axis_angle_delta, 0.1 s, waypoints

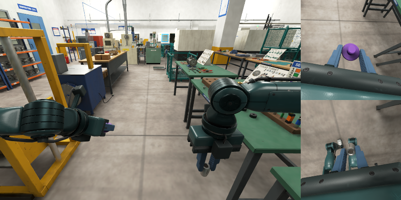R 361 -153 212, 0 0 -100, 6 -100 0, 23. L 482 157 251, 73 -22 -65, -29 -96 0, 42. Base. Head 0 26. Camera 123 0 527, 90 0 -44, 0 -100 0

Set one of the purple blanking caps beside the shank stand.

right position: 0.0 0.1 0.0; rotation: 0.84 -0.52 -0.18 0.3; gripper: 0.0
left position: 0.0 0.0 0.0; rotation: 0.01 -0.24 0.97 0.3; gripper: 3.3
base: 0.6 0.0 0.0
head: 0.0 0.7
